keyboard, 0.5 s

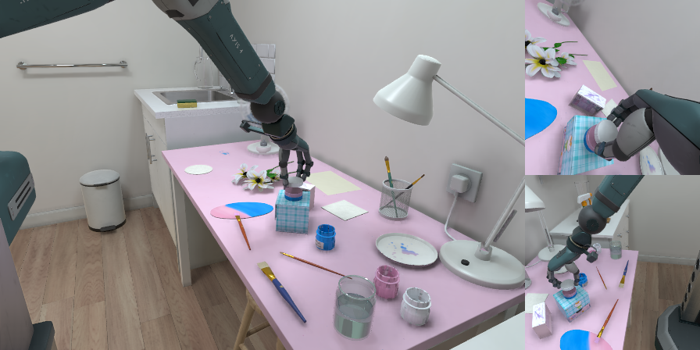R 86 331 840, 1 100 1, 72 -1 70, 42, tips 15 17 125, 21 73 125, 4 73 126. Camera 470, 0 36 93, 100 -1 0

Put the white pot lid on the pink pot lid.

> f16 w1 x15
